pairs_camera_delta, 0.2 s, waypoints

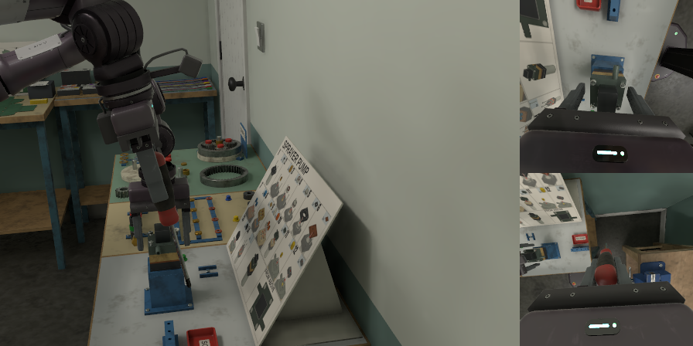R -135 19 808, 23 91 34, 18 31 -94, 29. L -188 133 1190, 3 94 33, -98 9 -16, 78. Base. Camera 646, -3 -94 -33

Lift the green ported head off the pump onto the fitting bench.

R: position x=+0 y=-1 z=+1 rotation rx=+0.0 ry=+0.0 rz=+0.0 grip=-29 | L: position x=-1 y=+0 z=+2
